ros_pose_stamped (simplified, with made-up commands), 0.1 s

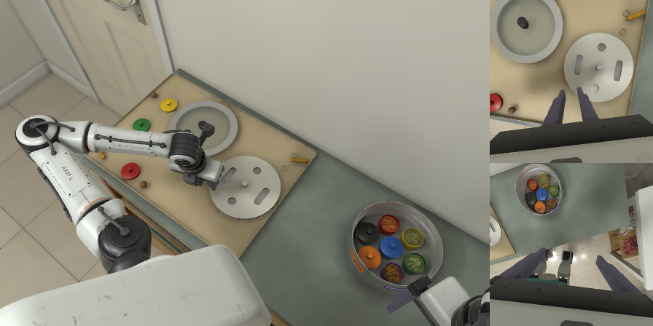R 416 -144 1155, 0 0 -100, 0 -100 0, 128. L 272 436 878, 15 14 -98, 68 -73 0, 30. Base. Camera 155 -80 1808, 22 48 -85, 89 -46 -3
right_pose: {position: {x: 0.4158, y: -0.1445, z: 1.1551}, orientation: {x: -1.000, y: 0.000, z: 0.001, w: 0.000}}
right_gripper: {position: 0.1280}
left_pose: {position: {x: 0.2724, y: 0.4359, z: 0.8781}, orientation: {x: -0.925, y: -0.365, z: -0.096, w: 0.039}}
left_gripper: {position: 0.0303}
base: {forward: 0.0000, left: 0.0000, turn_left: 0.000}

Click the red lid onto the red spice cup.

right_pose: {position: {x: 0.4157, y: -0.1443, z: 1.1551}, orientation: {x: -1.000, y: 0.000, z: 0.000, w: 0.000}}
left_pose: {position: {x: 0.2354, y: 0.4759, z: 0.8721}, orientation: {x: -0.903, y: -0.416, z: -0.096, w: 0.048}}
base: {forward: -0.0002, left: 0.0000, turn_left: 0.000}
